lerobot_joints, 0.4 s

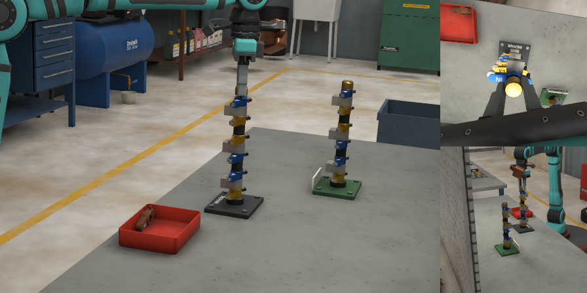R joints -57 4 86 0 90 19, 409 533 293, 0 0 -100, -61 79 0, 28. Camera 1331 -882 615, -55 79 -26, 81 58 5
{"j1.pos": -56.9, "j2.pos": 3.9, "j3.pos": 85.6, "j4.pos": -0.1, "j5.pos": 90.3, "j6.pos": 19.3, "grip.pos": 26}

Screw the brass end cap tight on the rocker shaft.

{"j1.pos": -57.0, "j2.pos": 4.0, "j3.pos": 85.5, "j4.pos": -0.2, "j5.pos": 90.4, "j6.pos": 73.4, "grip.pos": 1}
